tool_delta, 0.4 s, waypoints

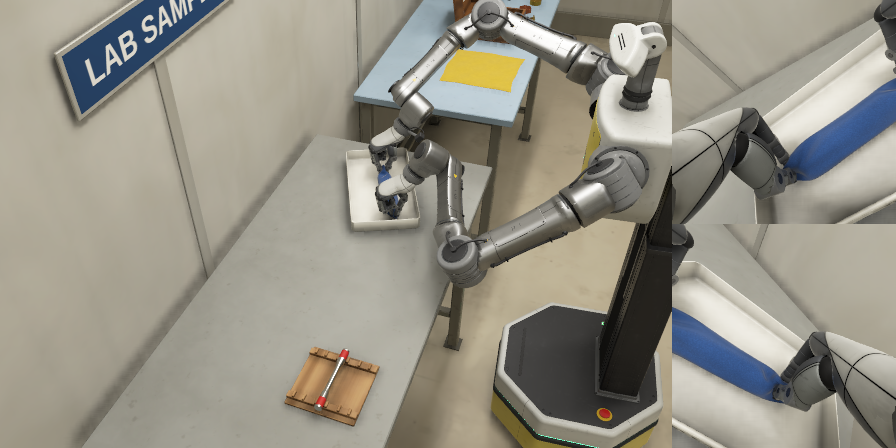R 88 1280 1722, 0 100 0, -100 0 -4, 0, tips 17 41 135, 18 56 136, 7 49 68, -11 47 60. L 97 1280 1511, 0 100 0, 100 0 5, 0, tips 15 -31 133, 20 -44 132, 7 -48 67, -11 -46 60. Base. Camera 1305, -3 66 75, 100 5 0

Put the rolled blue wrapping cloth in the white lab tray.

R500500500500500500534t496474499i498531499m500497510r500497510 L500500500500500500533t497515501i496456503m500501512r500503510
